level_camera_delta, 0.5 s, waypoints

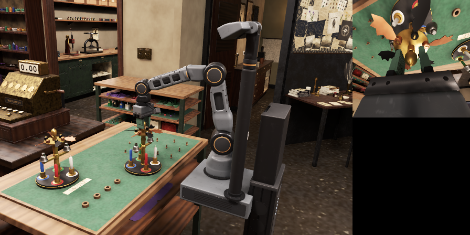R -140 487 1382, 0 100 0, -57 1 -82, 34. Base. Camera 731, 1 30 95, 100 -4 0

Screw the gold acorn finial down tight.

R500500500500478500466 B500500500
